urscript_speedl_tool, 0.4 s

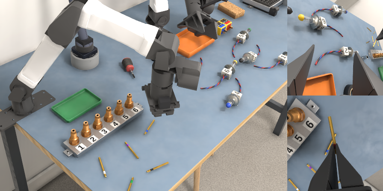R 85 744 826, 3 99 12, 98 -6 21, 4. L 291 713 1193, 14 42 -90, -76 -53 -37, 75. Camera 819, 5 65 76, 100 -7 0

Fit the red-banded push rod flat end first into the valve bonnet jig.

speedl(in_tool([-0.008, -0.152, -0.110, -0.12, -1.01, -0.40]), a=5) # right
rq_move(255) # right
speedl(in_tool([0.000, 0.000, 0.000, 0.00, 0.00, 0.00]), a=5) # left
rq_move(0) # left
